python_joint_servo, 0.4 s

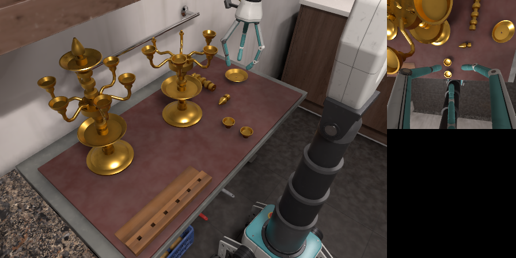R joints 99 37 -99 139 90 -76 -142, 372 -12 262, 0 12 -99, -45 -89 -11, 60, tips 0 -36 199, 32 18 199, -32 18 199. Torso joints 533. Base. Camera -116 705 791, 50 -51 -70, -71 -70 1
arm.servo_j([1.720, 0.649, -1.726, 2.432, 1.574, -1.321, -2.473])
arm.gripper.move(0.060)
arm.move_thumb(0.000, -0.036, 0.199)
arm.move_index(0.032, 0.018, 0.199)
arm.move_middle(-0.032, 0.018, 0.199)
torso.move(0.533)
base.move(0.000, 0.000, 0.000)

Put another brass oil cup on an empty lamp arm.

arm.servo_j([1.489, 0.547, -1.928, 2.375, 1.152, -1.270, -2.067])
arm.move_index(0.031, 0.018, 0.199)
arm.move_middle(-0.031, 0.018, 0.199)
torso.move(0.530)
